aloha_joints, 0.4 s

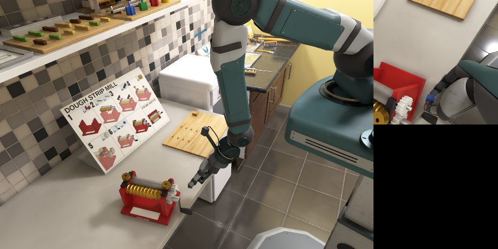R joints -47 59 132 -43 133, 345 330 945, 20 87 -46, 34 -50 -80, 3, tips 15 34 124, 16 60 125, 7 45 63. Torso joints 852. Base. Camera -51 699 1585, 59 -55 -59, -72 -69 -8
[-0.823, 1.023, 2.300, -0.746, 2.320, 0.04, 0.015, 0.034, 0.124, 0.016, 0.060, 0.125, 0.007, 0.045, 0.063, 0.852, 0.000, 0.000, 0.000]

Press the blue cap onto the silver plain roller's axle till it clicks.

[-0.903, 0.995, 2.241, -0.621, 2.553, 0.00, 0.016, 0.048, 0.119, 0.018, 0.046, 0.120, 0.007, 0.045, 0.063, 0.852, 0.000, 0.000, 0.000]
